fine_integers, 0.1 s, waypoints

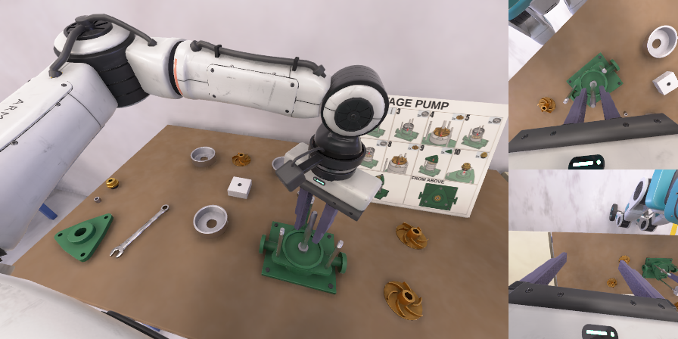R 284 -421 315, 0 0 -100, 0 100 0, 128. L 384 5 128, 0 0 -100, 40 92 0, 30. Base. Head 21 43. Camera 148 30 481, 69 26 -68, 36 -93 0
28444,-42086,31527,1,-31414,-3,12800,38385,485,12819,-6380,-30748,71,3024,0,0,0,3656,7430

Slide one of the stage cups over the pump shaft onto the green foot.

28413,-42095,31532,0,-31417,-1,12800,39319,843,18819,-6241,-30736,23,4024,14,4,-3,3617,7430
